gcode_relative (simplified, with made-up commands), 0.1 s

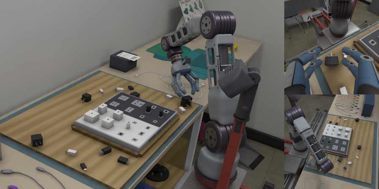R 566 -224 86, -64 37 -67, 51 86 0, 56, tips 18 -36 147, 18 36 147, -18 36 146, -18 -36 147. Base. Camera 108 1214 789, 39 -81 -45, -87 -48 11

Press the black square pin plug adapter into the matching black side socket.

G91 G1 X-0.1 Y-0.1 Z-6.9 A-0.1 B0.5 C0.0 S54.8
M100 (thumb) 0.0 1.3 0.0
M100 (index) 0.0 -1.4 0.0
M100 (middle) 0.0 -1.4 0.0
M100 (ring) 0.0 1.4 0.0
